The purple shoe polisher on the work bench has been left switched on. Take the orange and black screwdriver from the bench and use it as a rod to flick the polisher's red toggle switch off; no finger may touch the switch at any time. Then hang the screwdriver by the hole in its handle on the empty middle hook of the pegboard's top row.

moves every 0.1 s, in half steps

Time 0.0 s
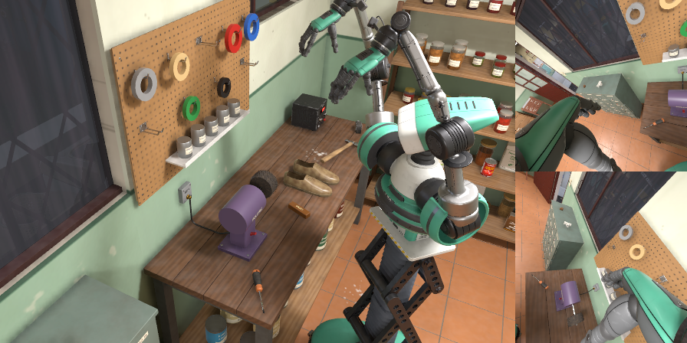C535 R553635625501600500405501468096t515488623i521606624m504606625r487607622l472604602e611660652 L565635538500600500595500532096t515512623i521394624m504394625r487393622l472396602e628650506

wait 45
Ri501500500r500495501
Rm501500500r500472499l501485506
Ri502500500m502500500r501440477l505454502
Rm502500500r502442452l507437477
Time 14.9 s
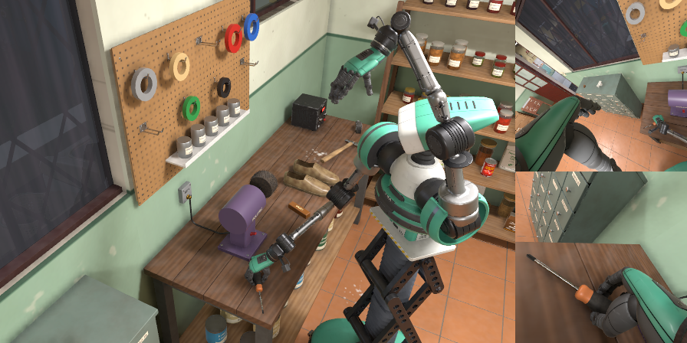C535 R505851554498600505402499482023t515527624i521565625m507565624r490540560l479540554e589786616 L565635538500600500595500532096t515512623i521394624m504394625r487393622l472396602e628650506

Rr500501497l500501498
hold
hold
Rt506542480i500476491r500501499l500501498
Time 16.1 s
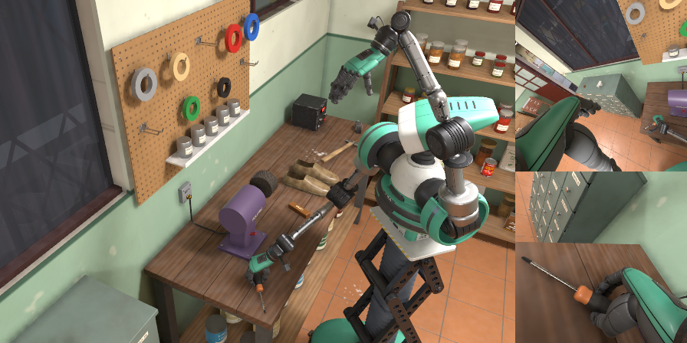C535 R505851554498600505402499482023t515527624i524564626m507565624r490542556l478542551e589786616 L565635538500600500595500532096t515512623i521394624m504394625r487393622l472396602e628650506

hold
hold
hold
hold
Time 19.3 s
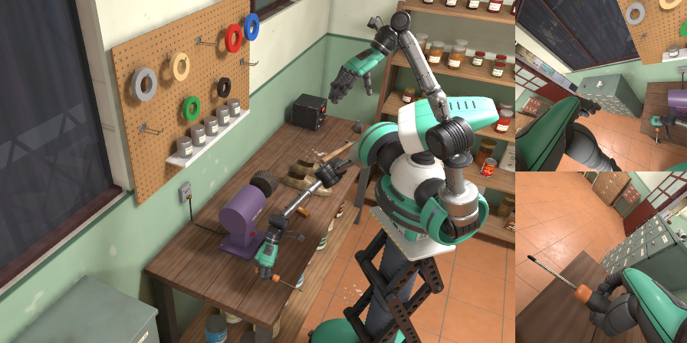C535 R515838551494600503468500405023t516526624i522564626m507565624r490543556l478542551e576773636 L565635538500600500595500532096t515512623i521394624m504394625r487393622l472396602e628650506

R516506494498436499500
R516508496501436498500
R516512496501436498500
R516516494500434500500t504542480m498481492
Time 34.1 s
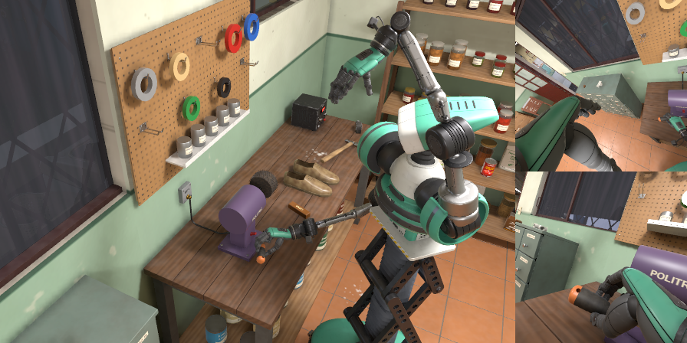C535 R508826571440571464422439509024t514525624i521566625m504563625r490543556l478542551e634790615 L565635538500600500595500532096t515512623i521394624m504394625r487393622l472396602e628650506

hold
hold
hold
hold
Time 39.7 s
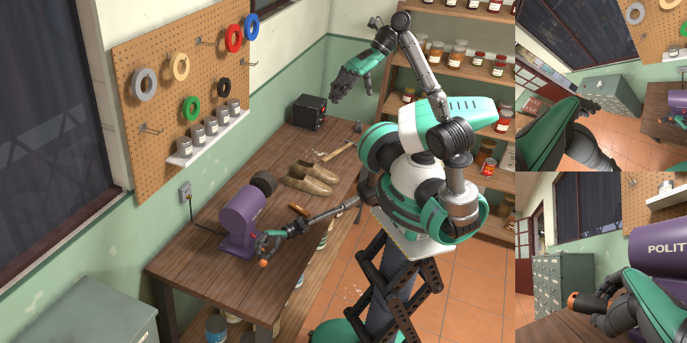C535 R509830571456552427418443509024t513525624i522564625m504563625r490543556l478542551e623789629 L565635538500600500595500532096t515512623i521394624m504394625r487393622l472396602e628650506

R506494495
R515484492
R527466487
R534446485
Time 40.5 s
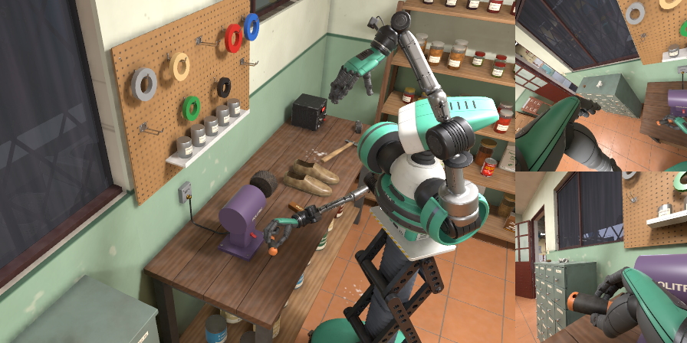C535 R518807569454552428418443511024t513525624i522564625m504563625r490543556l478542551e632783641 L565635538500600500595500532096t515512623i521394624m504394625r487393622l472396602e628650506

R493386546496508501500
R480390559496512501500
R469394564495514503500e477458562
R458398565493516502500
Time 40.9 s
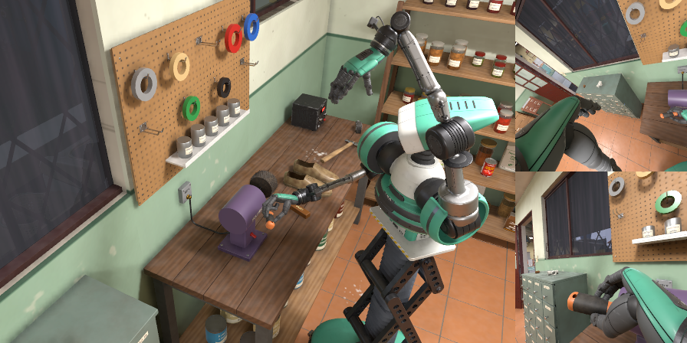C535 R514784581448550430420444519024t513525624i522564625m504563625r490543556l478542551e629774656 L565635538500600500595500532096t515512623i521394624m504394625r487393622l472396602e628650506

R448402564493518502500
R441406564493520502500
R439406565491522502500
R439406565491524502500
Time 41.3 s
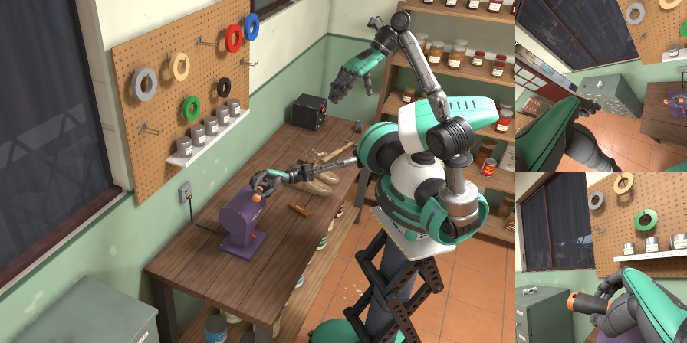C535 R502764595438546436424445533024t513525624i522564625m504563625r490543556l478542551e620767665 L565635538500600500595500532096t515512623i521394624m504394625r487393622l472396602e628650506

R445404567491528502500e453476519
R451402567489530503500e454478515
R459400567489532503500e455480512
R466398567489534503500e452482507
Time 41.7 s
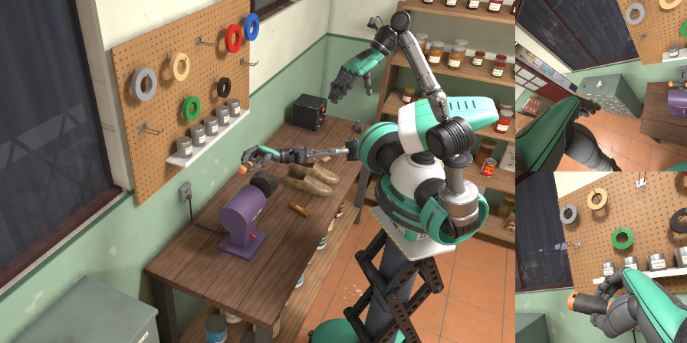C535 R490743610426541447433447553024t513525624i522564625m504563625r490543556l478542551e610762668 L565635538500600500595500532096t515512623i521394624m504394625r487393622l472396602e628650506

R474392565487536502500e449482504
R484390562487540502500e443478502
R495388559485542502500e437468502
R504388557484544504500e434454505
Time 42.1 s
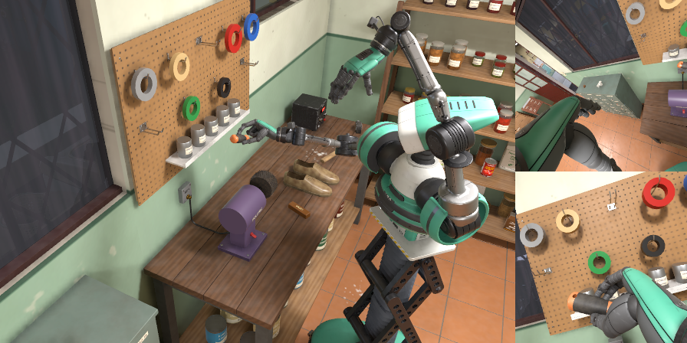C535 R486720624413535466452453574024t513525624i522564625m504563625r490543556l478542551e598756669 L565635538500600500595500532096t515512623i521394624m504394625r487393622l472396602e628650506

R515388555484546504500e433436509
R524390551485546502500t509543480e437414515
R531400545485544502500
R534412541485540502500
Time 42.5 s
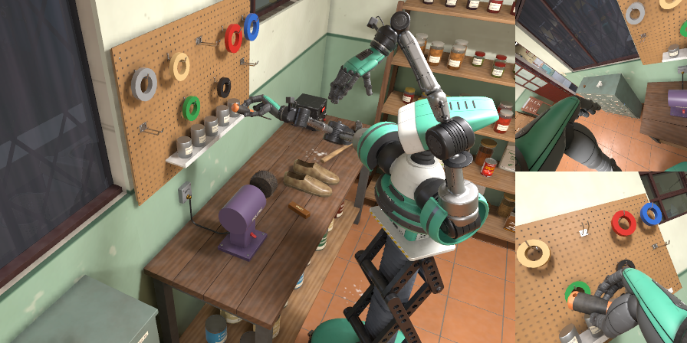C535 R490697636405531492480462590024t515525624i522564625m504562625r490543556l478542551e585740672 L565635538500600500595500532096t515512623i521394624m504394625r487393622l472396602e628650506

R531424536487534502500e480406513
R521438533489530501500e472440496
R514450531491526502500t505542480i498478491m502483491e457490477
R509452526491522502500e444518463
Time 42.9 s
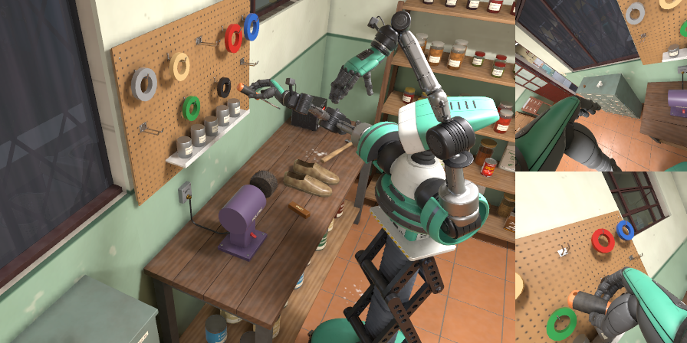C535 R495683644405530512502469595024t516525624i523565625m504562625r490543556l478542551e579728671 L566635538500600500595500532096t515512623i521394624m504394625r487393622l472396602e628650506

R508454523492522500500e437520452
R502436534489530501500e417510427
R494414548485544502500e403480406
R482400553482548503500
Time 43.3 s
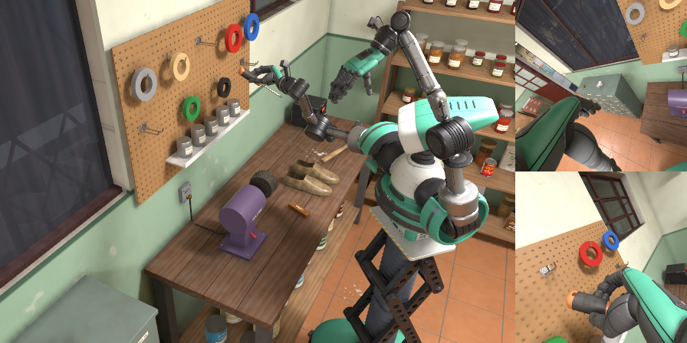C535 R495670653410532530524477595024t516525624i523564625m507563625r490543556l478542551e562728656 L565635538500600500595500532096t515512623i521394624m504394625r487393622l472396602e628650506

R474400551484544504500
R470412545489532503500
R468428537495520503500
R473450527497512503500
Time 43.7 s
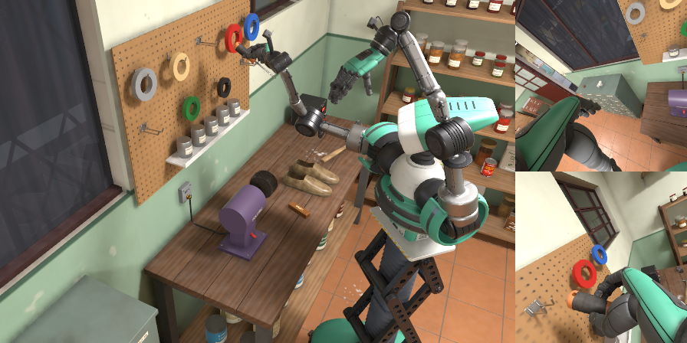C535 R489651662420535548546486587024t516525624i523564625m507563625r490543556l478542551e552712641 L565635537500600500595500532096t515512623i521394624m504394625r487393622l472396602e628650506

R480470517
R487484509
hold
hold
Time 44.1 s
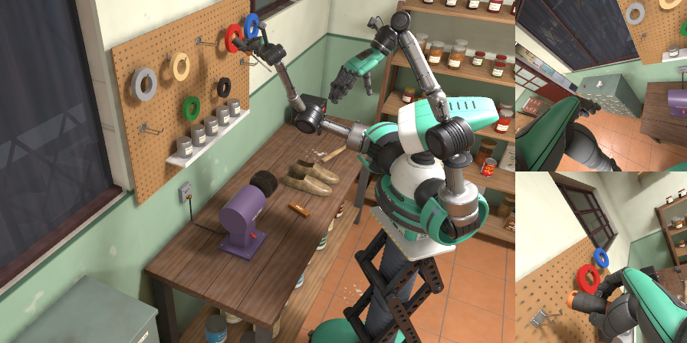C535 R486647665421534550549487586024t516525624i523564625m507563625r490543556l478542551e551708638 L565635538500600500595500532096t515512623i521394624m504394625r487393622l472396602e628650506

R500500500
hold
R495500503502500499500
R488500505506500495500
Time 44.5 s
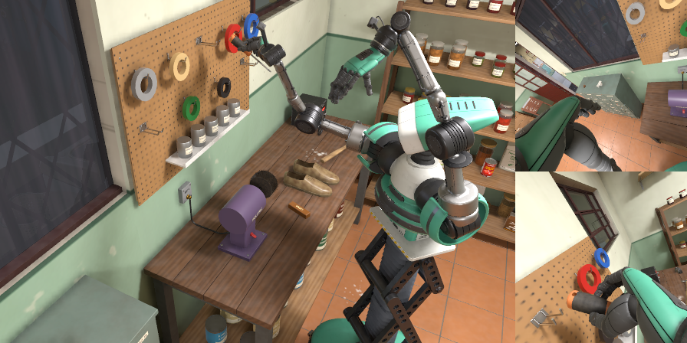C535 R485647665421534551549485586024t516525624i523564625m507563625r490543556l478542551e551708638 L565635538500600500595500532096t515512623i521394624m504394625r487393622l472396602e628650506

R479498508509500492500
R469494512509498490500
R465492513509498490500t504542480i497479492m498483491
R466488511
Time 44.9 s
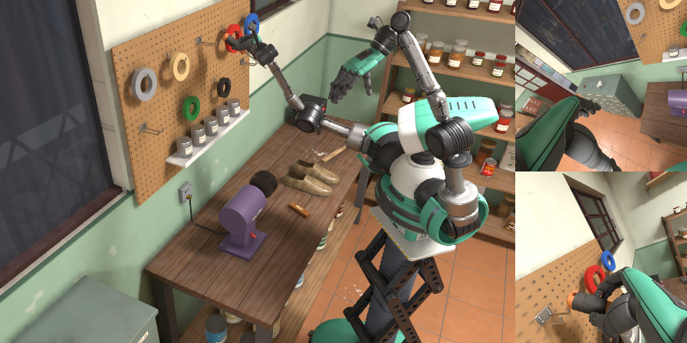C535 R479646668423536552547477585024t516525624i523564625m506563625r490543556l478542551e551706637 L565635538500600500595500532096t515512623i521394624m504394625r487393622l472396602e628650506

R471490508502500499500
R479496506
R488502505
R495502503500500500500
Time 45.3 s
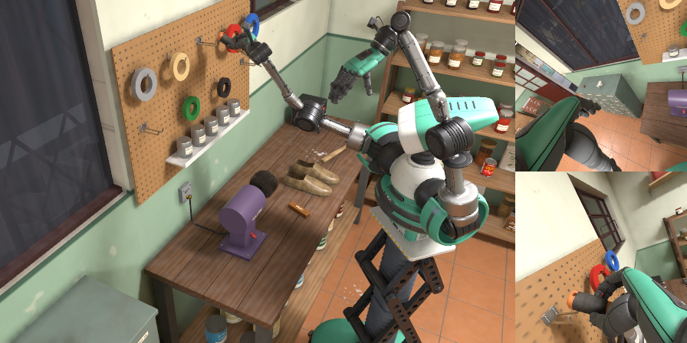C535 R475646669423536553547476585024t515525624i523564625m506563625r490543556l478542551e550703634 L565635538500600500595500532096t515512623i521394624m504394625r487393622l472396602e628650506

R498502501
hold
hold
hold
hold
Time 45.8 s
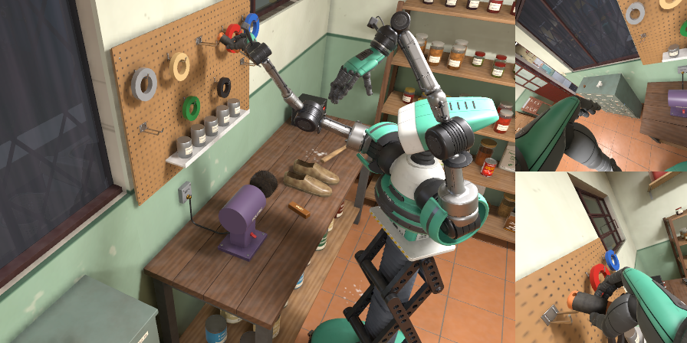C535 R474646669423536553547476585024t515525624i523564625m506563625r490543556l478542551e550703634 L565635538500600500595500532096t515512623i521394624m504394625r487393622l472396602e628650506

R502500501498502499500
R502502501
R500504500
R498506501
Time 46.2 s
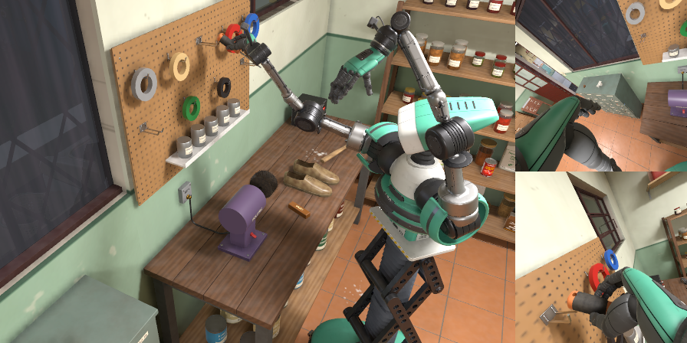C535 R474647669423536553548477585024t515525624i523564625m506563625r490543556l478542551e550703634 L565635538500600500595500532096t515512623i521394624m504394625r487393622l472396602e628650506

R498506501
R498508501
R498508501
R495508503
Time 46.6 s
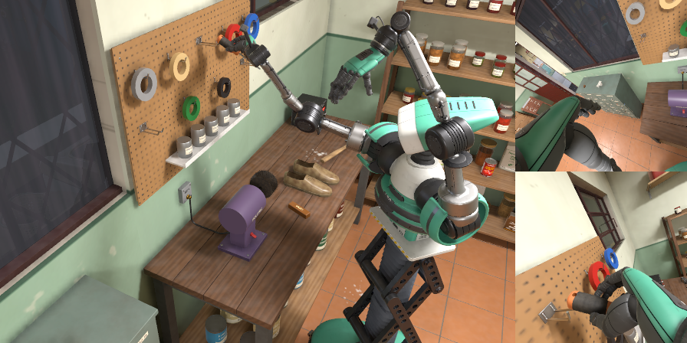C535 R474648670423536553548477585024t515525624i523564625m506563625r490543556l478542551e550704634 L565635538500600500595500532096t515512623i521394624m504394625r487393622l472396602e628650506

R498510501499500502500
R498510501501500504500
R498510501503500505500t505542481m499481490
R497510503503500505500
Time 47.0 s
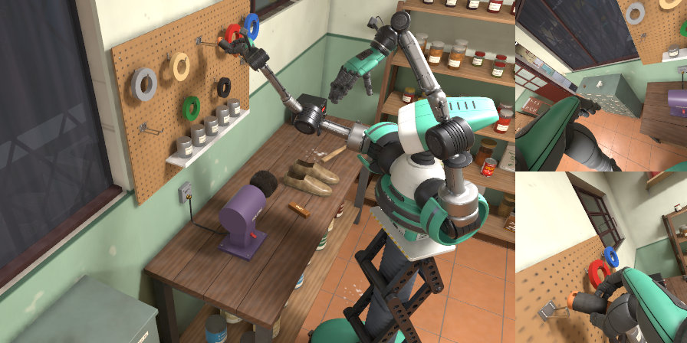C535 R473651670422534553548477585024t515525624i523564625m505563625r490543556l478542551e550707635 L565635538500600500595500532096t515512623i521394624m504394625r487393622l472396602e628650506

R497510503504500507500
R498512501504502507500
R498510501504502507500
R497510503504500507500e504510516
